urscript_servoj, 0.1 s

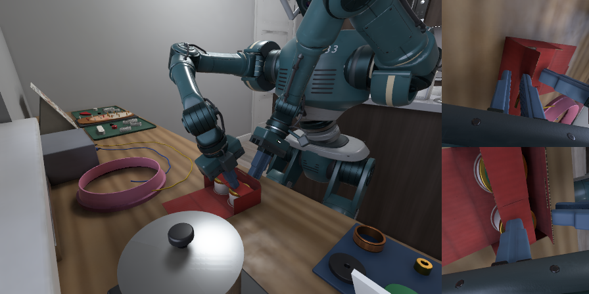R joints 97 11 -116 82 -54 75 -24, 396 -14 841, -42 6 -91, -90 12 42, 0. L joints 120 -9 -129 132 -124 63 54, 325 -1 847, 55 -7 -83, 82 -12 55, 14. Torso joints 339. Base. Camera 744 344 1147, -60 -70 -38, -75 66 -3
servoj([1.7006, 0.1994, -2.0323, 1.4363, -0.9347, 1.3075, -0.4185]) # right
rq_move(255) # right
servoj([2.0954, -0.1517, -2.2541, 2.3043, -2.1724, 1.0950, 0.9414]) # left
rq_move(223) # left
set_torso([0.339])
set_base([0.000, 0.000, 0.0000])

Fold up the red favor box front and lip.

servoj([1.6941, 0.1977, -2.0361, 1.4346, -0.9362, 1.3056, -0.4200]) # right
rq_move(246) # right
servoj([2.0409, -0.1433, -2.2700, 2.2809, -2.2315, 1.1449, 0.9391]) # left
rq_move(222) # left
set_base([0.000, 0.000, -0.0001])
